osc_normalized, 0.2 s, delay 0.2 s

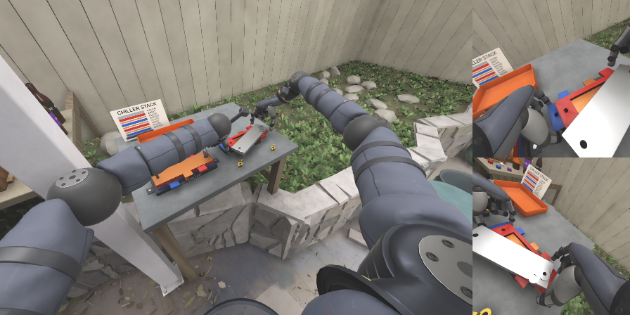R 664 -418 48, -10 18 -98, 85 53 1, 51, tips 15 1 125, 15 92 126, 6 43 74, -10 40 66, -21 39 60. L 628 -220 19, 6 -28 -96, -99 -17 -1, 35, tips 15 -12 124, 15 -79 125, 6 -45 62, -10 -43 56, -22 -41 51. Base. Camera 125 -37 465, 66 -32 -69, -43 -90 0

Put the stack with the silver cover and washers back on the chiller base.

[-0.002, 0.001, -0.005, 0.000, 0.002, 0.014, 0.40, 0.001, 0.034, 0.001, 0.000, -0.035, 0.000, 0.000, 0.000, 0.000, 0.000, 0.000, 0.000, 0.000, 0.000, 0.000, 0.000, 0.000, 0.000, 0.000, 0.000, 0.000, 0.58, 0.000, 0.000, 0.000, 0.000, 0.000, 0.000, 0.000, 0.000, 0.000, 0.000, 0.000, 0.000, 0.000, 0.000, 0.000, 0.000, 0.000, 0.000]
